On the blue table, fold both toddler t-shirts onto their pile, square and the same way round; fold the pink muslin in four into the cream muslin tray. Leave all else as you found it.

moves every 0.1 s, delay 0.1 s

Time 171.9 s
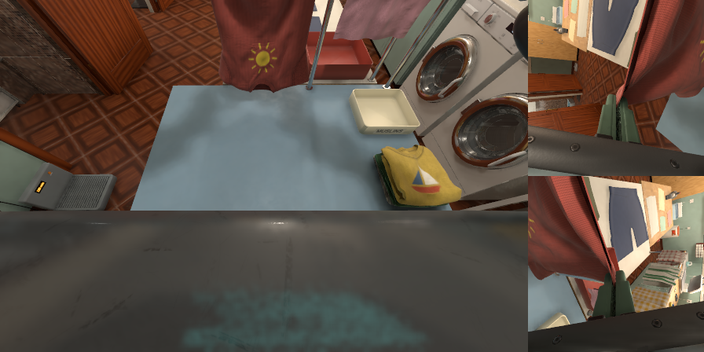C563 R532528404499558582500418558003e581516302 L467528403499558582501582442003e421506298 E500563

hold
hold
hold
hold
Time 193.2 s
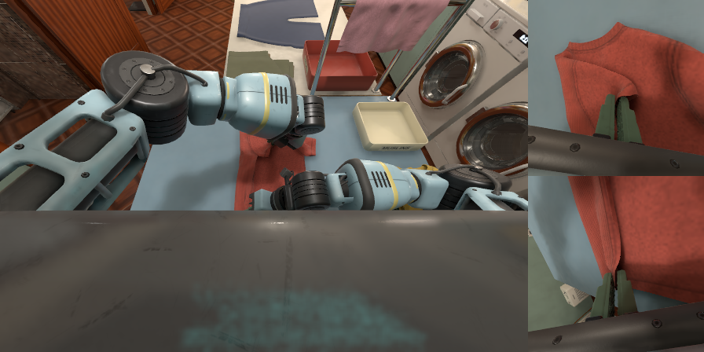C563 R489625284437577499577563501013e600583285 L505623348463587534583547470014e459545304 E500563

R503500500500500488500 L504502500501497492500
R504501500500500486500 L505503500501496490500
R506501501500500485500e481488517 L507503500501496489500e490499503
R508502500500500485500e481487516 L509503500501496489500
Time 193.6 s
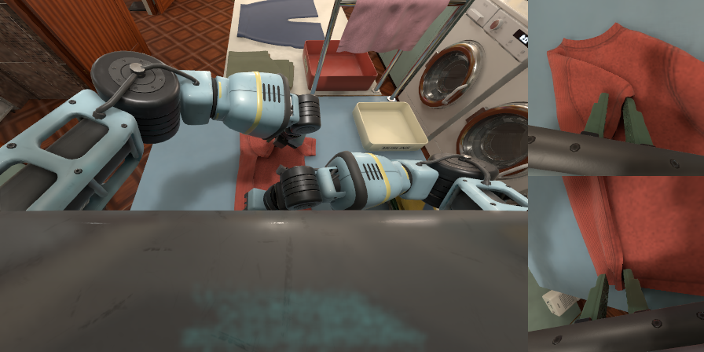C563 R491625284451587499587549501022e593579291 L507624348473590534590537475022e455546305 E500563

R510502500500500485500 L510502500501496488500
R510502500500500485500 L511502500501495488500
R509501501501500485500 L511501500500495489500
R508500500501499487500 L512500500500495490500
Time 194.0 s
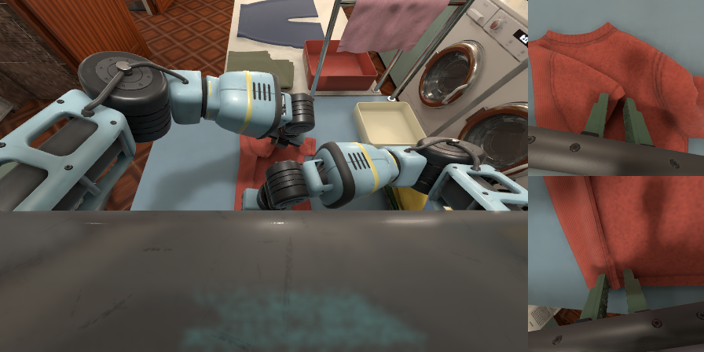C563 R494626284469595499595531501022e587575295 L511625348484593534595523481022e452546306 E500563

R508500500500499488500 L511500500500495491500
R509501500500500488500 L511501500500495492500
R510500500500500489500 L508500500501496492500
R513499500500500490500 L505498500501496493500
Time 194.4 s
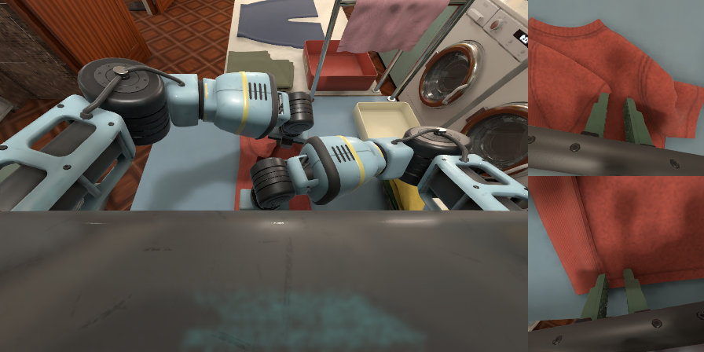C563 R498626284490599500599510502022e579572299 L516625348495594534599509489022e450549306 E500563

R518494501500500493500 L502494498500495495500
R523488501500500496500 L501490497500495497500
R529482502e525484500 L499484496500495498500e495488502
R532478501500500499500e530481499 L498480494500496498500
